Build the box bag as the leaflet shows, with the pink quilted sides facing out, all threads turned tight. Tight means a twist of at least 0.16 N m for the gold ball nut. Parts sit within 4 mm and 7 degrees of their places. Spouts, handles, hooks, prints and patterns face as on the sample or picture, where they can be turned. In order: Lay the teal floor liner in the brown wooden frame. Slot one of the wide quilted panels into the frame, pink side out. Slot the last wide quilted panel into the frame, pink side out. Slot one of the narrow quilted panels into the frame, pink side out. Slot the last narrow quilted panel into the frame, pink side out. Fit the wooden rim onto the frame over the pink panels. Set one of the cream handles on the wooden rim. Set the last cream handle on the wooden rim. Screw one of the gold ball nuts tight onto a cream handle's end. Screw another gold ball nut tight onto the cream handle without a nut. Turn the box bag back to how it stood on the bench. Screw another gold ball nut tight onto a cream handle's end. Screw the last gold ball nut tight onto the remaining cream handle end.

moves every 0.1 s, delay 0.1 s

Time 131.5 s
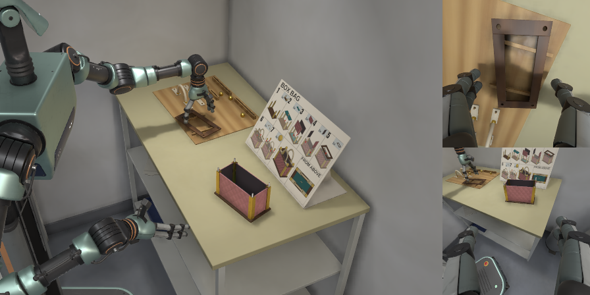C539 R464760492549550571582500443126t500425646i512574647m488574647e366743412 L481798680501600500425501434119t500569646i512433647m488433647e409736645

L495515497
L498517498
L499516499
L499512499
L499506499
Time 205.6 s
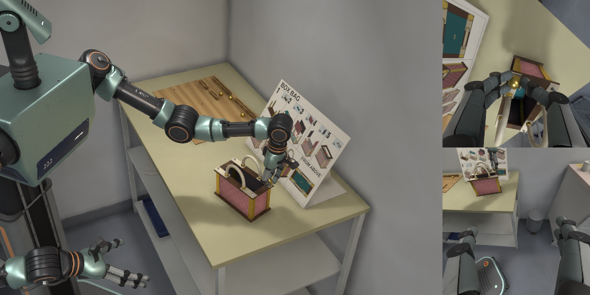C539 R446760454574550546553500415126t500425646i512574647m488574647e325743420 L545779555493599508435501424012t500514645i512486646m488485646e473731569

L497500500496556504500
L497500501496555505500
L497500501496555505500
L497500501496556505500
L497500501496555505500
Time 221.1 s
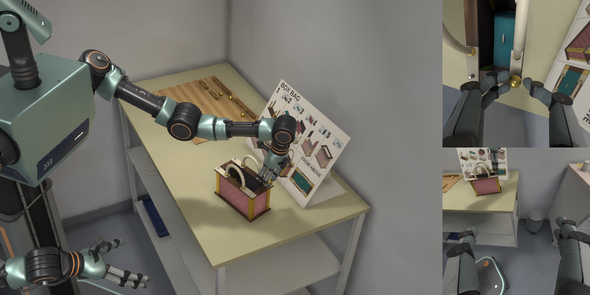C539 R446760454574550546553500415126t500425646i512574647m488574647e324743420 L546778556488598513558496582021t500521645i512482646m488483645e475726566

L498498501508444494500i500499500m500499501
L498498501507445492500m500498501
L498500501506445491500
L497500501505445491500i500499500m500498500
L497501501504445491500t500501500m500498500
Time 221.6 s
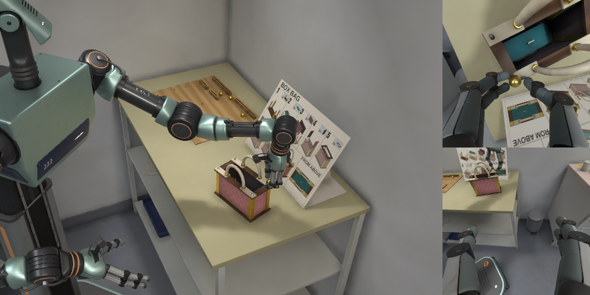C539 R446760454574550546553500415126t500425646i512574647m488574647e324743420 L545778556488598513468484593023t500521645i512481646m488482646e475726566

L498501501503445491500t500496500i500503501m500503501
L498501500502443491500t500495500i500504501
L498500500502448492500t500495500i500504500
L498500501501467495500t500498499m500502499
Lt500493498i500505498m500506498
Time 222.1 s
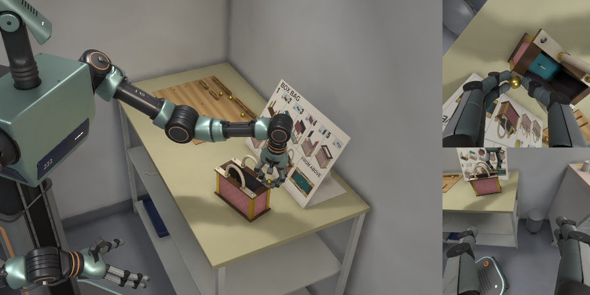C539 R446760454574550546553500415126t500425646i512574647m488574647e324743420 L545779556493599508404491526017t500517646i512484647m488483647e472731569

L499499501500498500500t500489495i500509496m500510496
Lt500491496i500507497m500508497
Lt500493497
Lt500492497i500507498m500507498
L499498501499504500500t500490496i500508497m500508497
L499499501498523502500i500509497m500509497
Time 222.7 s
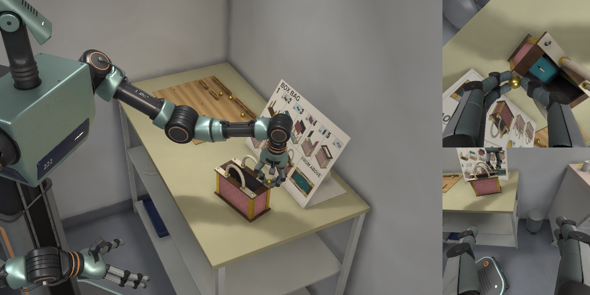C539 R446760454574550546553500415126t500425646i512574647m488574647e324743420 L545779556493599508403491521012t500515644i512485646m488485646e472732569

L499499501497544503500
L499499501496554504500
L499499501496556505500t500489496
L500499501496556505500t500488495i500510497m500510497
L500499500496555504500
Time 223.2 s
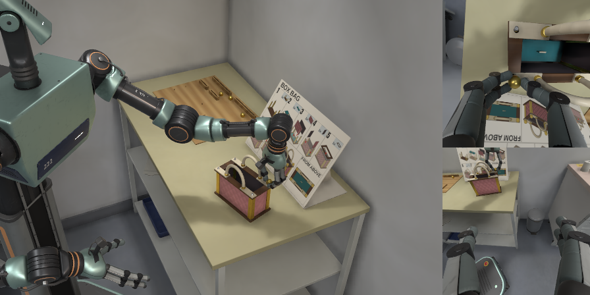C539 R446760454574550546553500415126t500425646i512574647m488574647e324743420 L545779556493599508444489582012t500515644i512486646m488485646e472731570

L499499500495557504500m500509497
L499499500495557505500i500509496m500508497
L500499500496557505500t500490496i500508497m500507497
L499499500496555504500i500507497m500507498
L499499500496556504500t500491497
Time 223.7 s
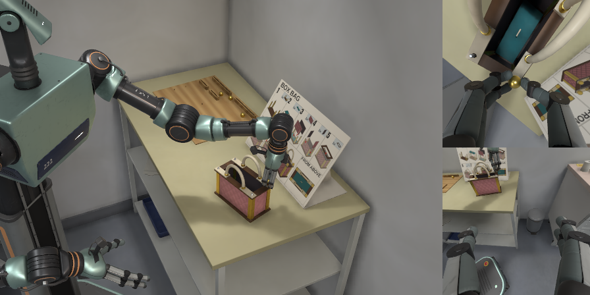C539 R446760454574550546553500415126t500425646i512574647m488574647e324743420 L546779556493599508542496590012t500515644i512486646m488486646e473731569

L499499500496556505500t500493498i500506498m500505499
L499499500496556505500t500498499i500502499m500502499
L499499500496553504500t500501500i500499500m500500499
L498499500498532502500t500503500i500498500m500498500
L498499501500508501500t500504500i500497500m500497500
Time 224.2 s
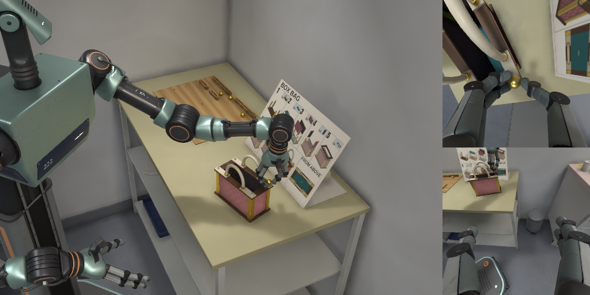C539 R446760454574550546553500415126t500425646i512574647m488574647e324743420 L546780555493599508600507505014t500516645i512484647m488484646e473731569

L499498501503479500500t500504500i500497500m500497500
L499497501506457498500m500497500
L499497501508447497500i500497500
L499497501509445496500t500501500
L499496501509445495500m500499500
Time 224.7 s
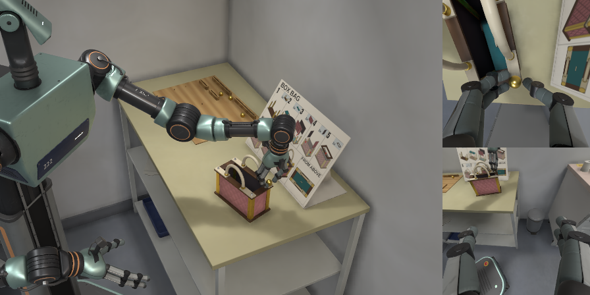C539 R446760454574550546553500415126t500425646i512574647m488574647e324743420 L546779556490599511586503551022t500520645i512481647m488481646e474728567

L498497500508445495500t500501501
L498497501508446494500t500501501
L498497501508445492500
L498498501507446492500t500501500
L498498500507444492500
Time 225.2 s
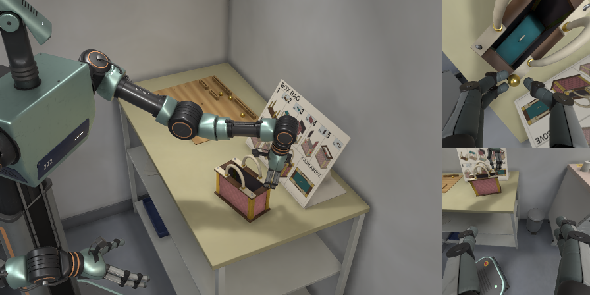C539 R446760454574550546553500415126t500425646i512574647m488574647e324743420 L546778556487598514502486599025t500521646i512479647m488480646e475725566

L498497500507445492500
L497498500507445492500
L497499501506445491500
L498499501505445491500
L498499501503444491500
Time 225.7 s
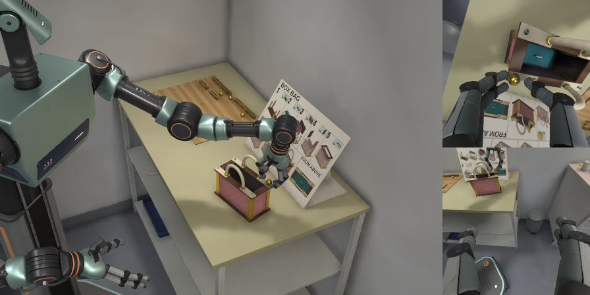C539 R446760454574550546553500415126t500425646i512574647m488574647e324743420 L545777556488598513411484542025t500522645i512479647m488480646e474727567

L499499500502444491500
L499499500502445491500
L499499500502444492500
L499500501501444493500
L499500501500444493500
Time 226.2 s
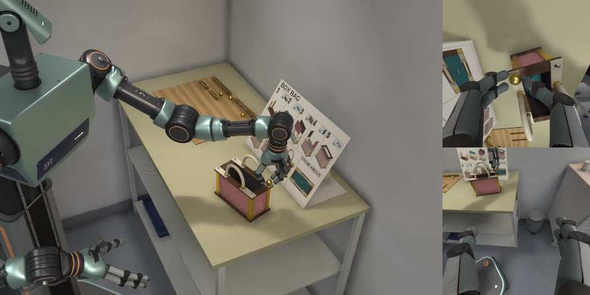C539 R446760454574550546553500415126t500425646i512574647m488574647e324743420 L545777555493599508412497453025t500522645i512479647m488480646e473731569

L499500501500444494500
L499500500499445495500
L499501500498444496500
L499501501498447496500
L500500501499468498500
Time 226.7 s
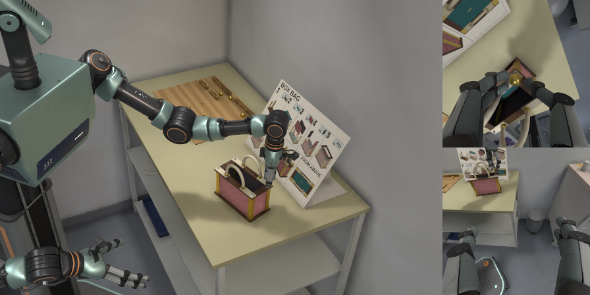C539 R446760454574550546553500415126t500425646i512574647m488574647e324743420 L545778555498600502495502400025t500522645i512479647m488480646e470735573

L499499501499488499500
hold
Lt500496500i500505499m500504500
Lt500495500i500506499
Lt500495500i500506500m500505500
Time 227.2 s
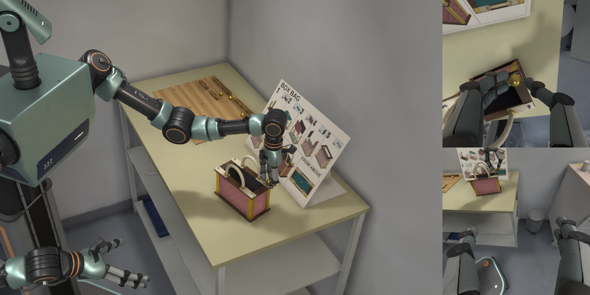C539 R446760454574550546553500415126t500425646i512574647m488574647e324743420 L545778555500600500524500403024t500521645i512480647m488480646e469736574

Lt500495500i500505500m500505500
Lt500495500i500504500m500505500
Lt500501500i500505500m500505500
Lt500498500i500501500m500501500
Lt500487494i500509496m500509496
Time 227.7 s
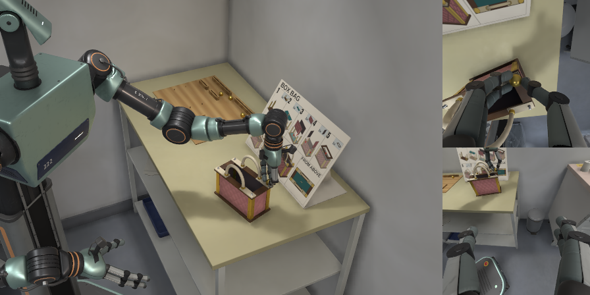C539 R446760454574550546553500415126t500425646i512574647m488574647e324743420 L545778555500600500524500403013t500517646i512487647m488487647e470736574

Lt500474487i500518491m500517492
Lt500468481i500524488m500523488
Li500522489
Lt500471483i500523489
L499500501
L499502501m500522489
L499505501
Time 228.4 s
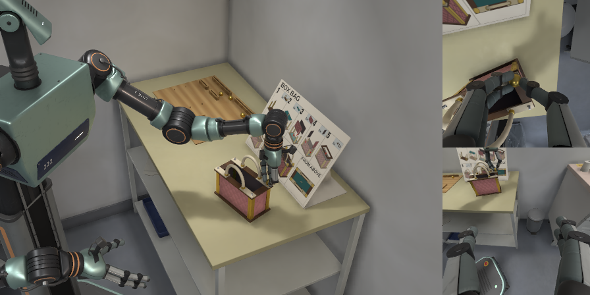C539 R446760454574550546553500415126t500425646i512574647m488574647e324743420 L545778555500600500524500403007t500513644i512489646m488488646e470736574

L499508501
L499510501500504501500
L498511501500522501500
L498511502500542501500
L498511502500552501500
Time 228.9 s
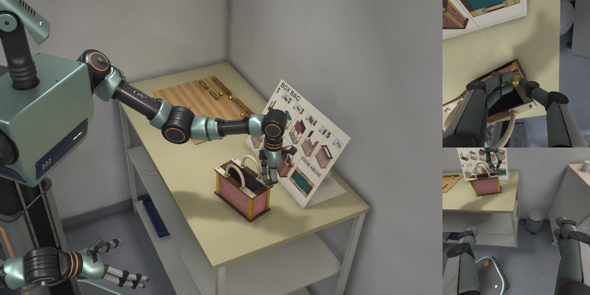C539 R445760454574550546553500415126t500425646i512574647m488574647e325743420 L545778555500600500512500401007t500512644i512489646m488488646e470735573

L498510502500554501500
L498510502499554501500
L498510503499554501500
L498510503500554501500
L499510503500553501500
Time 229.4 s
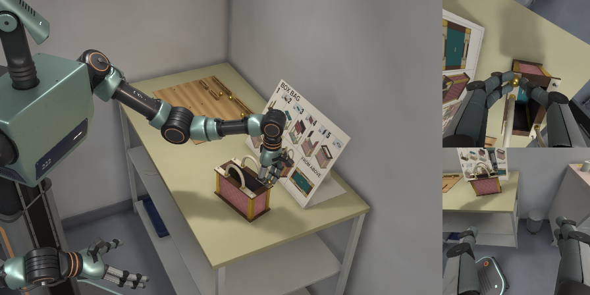C539 R445760454574550546553500415126t500425646i512574647m488574647e325743420 L545778555501600500419501441007t500512644i512489646m488488646e469736574

L499510503500554501500
L499510503500554501500
L500510503500554501500
L500510502500550502500
L500510502500532501500
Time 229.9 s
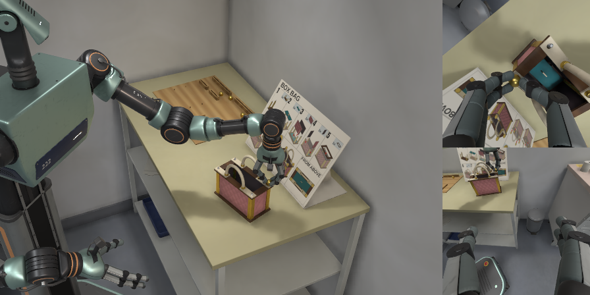C539 R445760454574550546553500415126t500425646i512574647m488574647e325743420 L545778556501600500403501525007t500512644i512489646m488488646e469737574

L499510502500513501500
hold
hold
L499505501t500478489i500518492m500517492
L499500501t500492497i500506498m500506498
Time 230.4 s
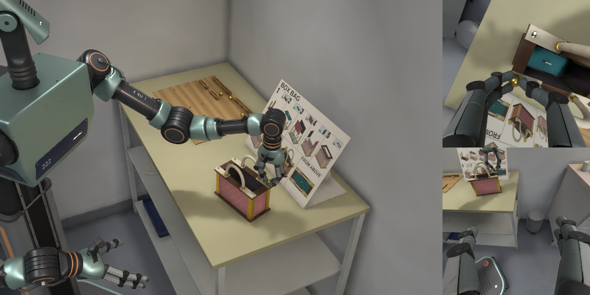C539 R445760454574550546553500415126t500425646i512574647m488574647e325743420 L545778556501600500414501552007t500512644i512488646m488488646e469736574

L500499501t500501500i500499500m500499500
L499499501500497500500t500502500i500498500m500498500
L499499501500478500500t500503500i500497500m500497500
L499498500500458500500t500503500i500496500m500496500
L499498500500449500500t500506500i500493500m500494500
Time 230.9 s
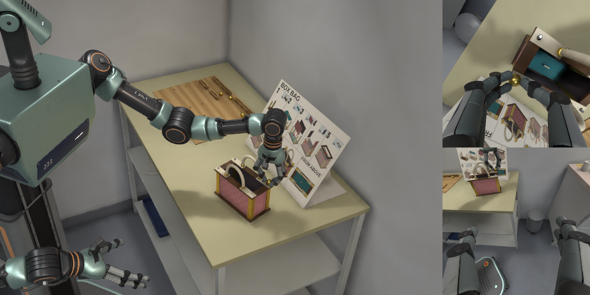C539 R446760454574550546553500415126t500425646i512574647m488574647e325743420 L545778556499600500405500532013t500516644i512485646m488485646e469736574

L499498500500448500500t500505501i500493500
L499498500500447500500i500496500
L499498499501447500500
L499499499501446500500
L500499500500448499500
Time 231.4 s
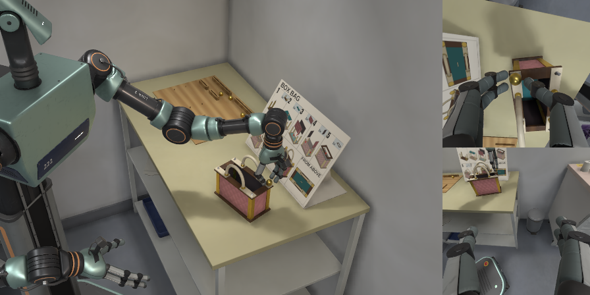C539 R446760454574550546553500415126t500425646i512574647m488574647e324743420 L545778555499600500427500432025t500521645i512479646m488480646e470736574

L500500500500447499500
L500501501500447500500
L500501501500447500500
L500501501500450500500
L499500500500469500500
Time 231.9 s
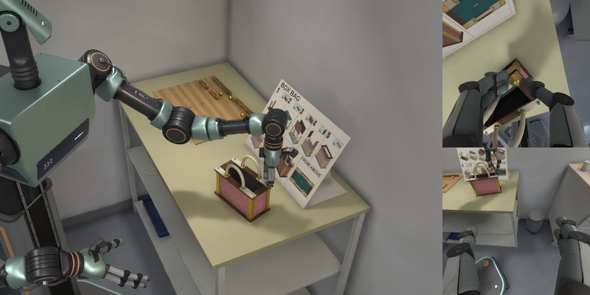C539 R446760454574550546553500415126t500425646i512574647m488574647e324743420 L545778555500600500506500400025t500521645i512479646m488479646e470736574

L499499500500489500500
hold
Lt500496500i500504500m500503500
Lt500495500m500504500
Li500504500
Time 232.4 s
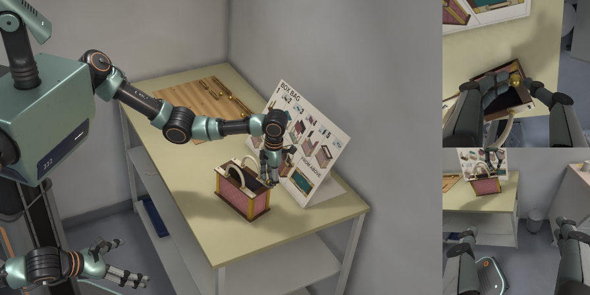C539 R446760454574550546553500415126t500425646i512574647m488574647e324743420 L545778555499600500524500403020t500518645i512481646m488481646e470736574

Lt500495500i500505500m500504500
Lt500495500m500504500
Lt500501500i500505500m500504500
Lt500501500i500505500m500504500
Lt500492497i500504498m500504498
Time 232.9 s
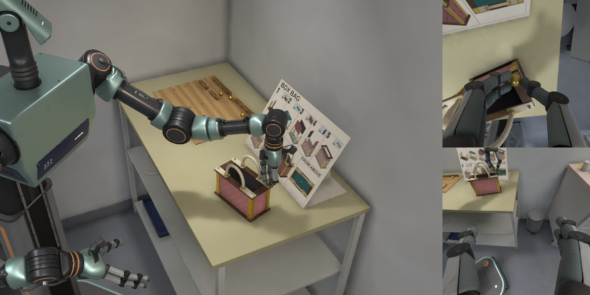C539 R446760454574550546553500415126t500425646i512574647m488574647e324743420 L545778555499600500524500403014t500516646i512486647m488485647e470736574

Lt500479491i500512495m500512495
Lt500469483i500520490m500519491
Lt500469482i500522489m500521490
Li500523488m500522489
hold
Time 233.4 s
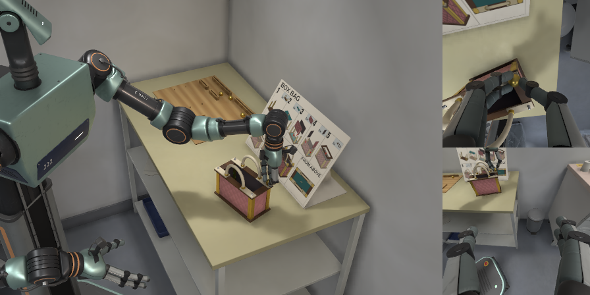C539 R446760454574550546553500415126t500425646i512574647m488574647e324743420 L546778555500600500524500403007t500512645i512488646m488487646e470736574

L499502502
L498504502
L498507501
L499510502500503500500
L498510502500520500500
L498510502500539501500
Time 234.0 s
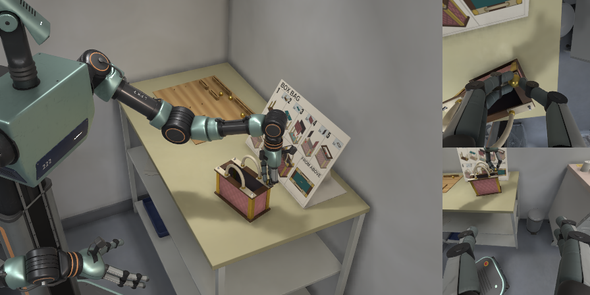C539 R445760454574550546553500415126t500425646i512574647m488574647e324743420 L545779555501600500513500401007t500512644i512488645m488487645e470736574

L498510502500549501500
L498510502500550501500
L498510502500550501500
L499510502500551501500
L499510503500551501500
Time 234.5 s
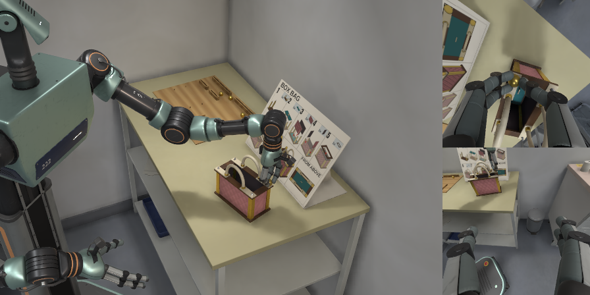C539 R445760454574550546553500415126t500425646i512574647m488574647e325743420 L545779555501600501436501423007t500512644i512488645m488487645e469736574

L499510503499547501500
L499510502499530501500
L500510502500512501500
hold
hold
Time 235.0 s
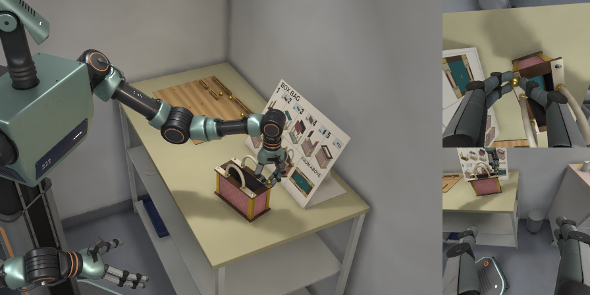C539 R445760454574550546553500415126t500425646i512574647m488574647e325743420 L545779556501600500406501467007t500512644i512488645m488487645e469736574

hold
L500510501500516501500
L500510502500533501500
L500510502500540501500
L500510502500540501500
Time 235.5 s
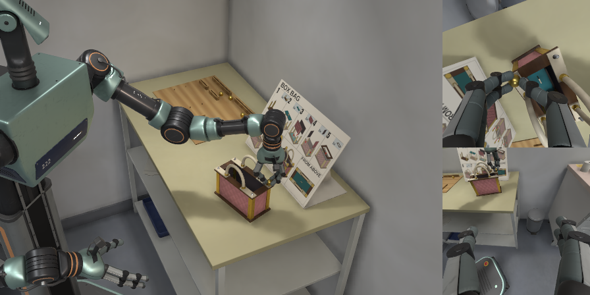C539 R445760454574550546553500415126t500425646i512574647m488574647e325743420 L545779556501600500400501504007t500512644i512488645m488487645e469736574

L500510502500540501500
L500510501500537501500
L500510501500524501500
hold
hold
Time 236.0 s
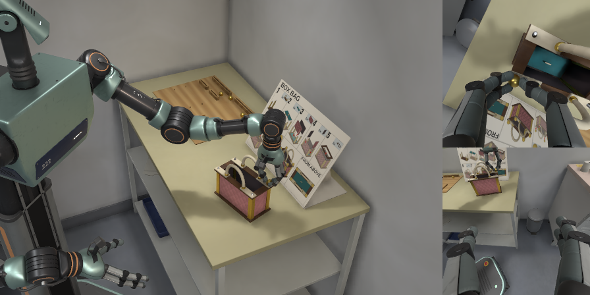C539 R445760454574550546553500415126t500425646i512574647m488574647e325743420 L545779556501600500414501551007t500512644i512488645m488487645e469737574

hold
L500507501t500484493i500512496m500512496
L500506501t500499500i500501500m500501500
L500505500t500502500i500499500m500499500
Lt500502500i500497500m500497500
Lt500502499i500496500m500496500
Lt500506500i500492501m500492501
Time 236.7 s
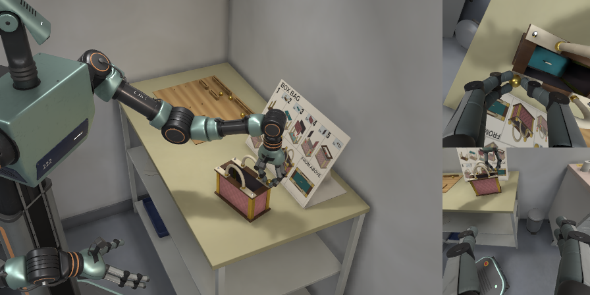C539 R446760454574550546553500415126t500425646i512574647m488574647e325743420 L545779556500600500414500551011t500515645i512487645m488487645e469736574

L499504501t500508500i500491501m500491501
Lt500507501m500492501
Lt500506501i500497500m500498500
Lt500506501
Lt500505501i500501500m500501500
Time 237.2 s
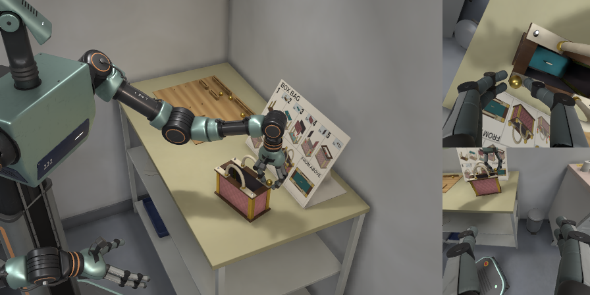C539 R446760454574550546553500415126t500425646i512574647m488574647e324743420 L545780556500600500414500551028t500522645i512477646m488477646e469737574

hold
Lt500503501
hold
Lt500499501i500501500m500502500
L499497501t500496499i500504499m500503499
L499494501500497500500t500487496i500510497m500510497
L499494500500479500500t500480492i500516495m500515495
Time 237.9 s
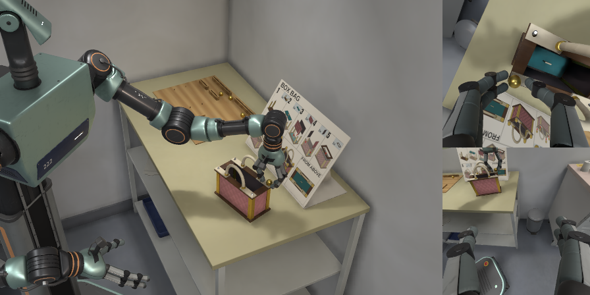C539 R446760454574550546553500415126t500425646i512574647m488574647e324743420 L545779556500600500414500551025t500522645i512480646m488480646e469737574

L499496499500459500500t500485494i500512496m500512496
L499497499500449500500t500509504i500493503m500493503
L499496499500447499500t500512505i500490503m500490504
L499496499500446499500t500513505i500490503m500489504
L499498500500446500500t500505502i500496501m500496501
